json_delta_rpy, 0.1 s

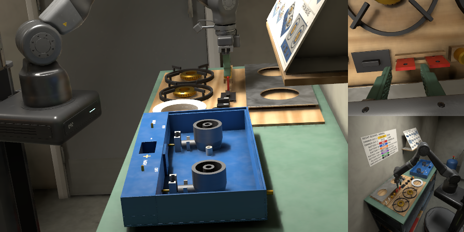R 516 357 901, 0 0 -100, -25 97 0, 46. Base. Camera 1037 -1394 1416, -36 87 -34, 93 35 -8

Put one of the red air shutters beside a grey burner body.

{"arm": {"position": {"x": 0.4, "y": -0.5, "z": -6.1}, "rotation": {"roll": 0.0, "pitch": 0.0, "yaw": -0.2}}}
